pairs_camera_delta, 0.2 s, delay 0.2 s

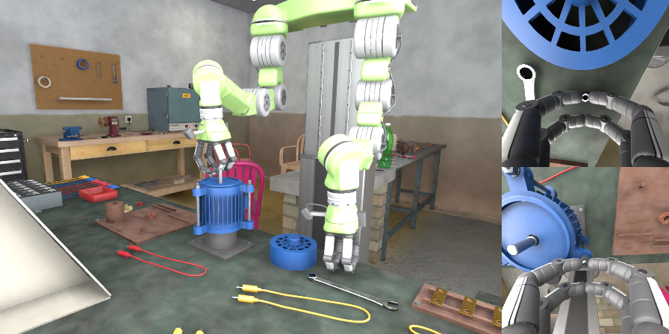R -95 18 894, 5 97 25, -75 -13 65, 7, tips 19 -11 131, 18 11 131, -18 6 130, -18 -6 130. L 205 226 721, 6 99 14, 47 -16 87, 6, tips 19 11 131, 18 -12 131, -18 -6 131, -18 6 130. Base. Camera 356, 1 -98 -18

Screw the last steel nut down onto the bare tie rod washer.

R: position x=+6 y=+3 z=-14 rotation rx=-0.4 ry=+52.2 rz=+9.8 grip=-7 thumb thumb_x=-1 thumb_y=+7 thumb_z=-4 index index_x=+0 index_y=-11 index_z=-7 middle middle_x=+0 middle_y=-8 middle_z=-5 ring ring_x=+0 ring_y=+8 ring_z=-5 | L: position x=+0 y=+0 z=+0 grip=-6 thumb thumb_x=+0 thumb_y=-4 thumb_z=-2 index index_x=+0 index_y=+7 index_z=-4 middle middle_x=+0 middle_y=+6 middle_z=-4 ring ring_x=+0 ring_y=-7 ring_z=-3 | base forward=+0 left=+0 turn_left=+0.0
